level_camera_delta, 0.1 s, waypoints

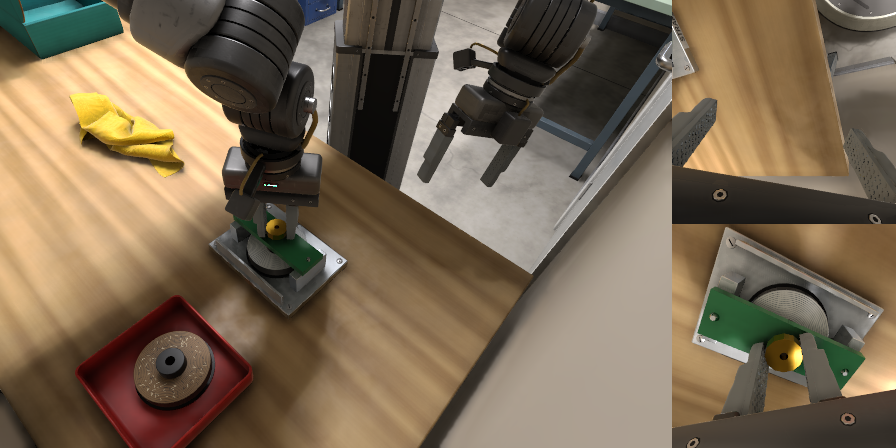R -47 445 358, 0 100 0, -100 0 4, 28. L 209 397 434, -23 95 -19, 92 28 28, 110. Camera 514, 6 77 64, 100 -8 0

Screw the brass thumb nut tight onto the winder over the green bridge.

R500500500500582500490 L499500500
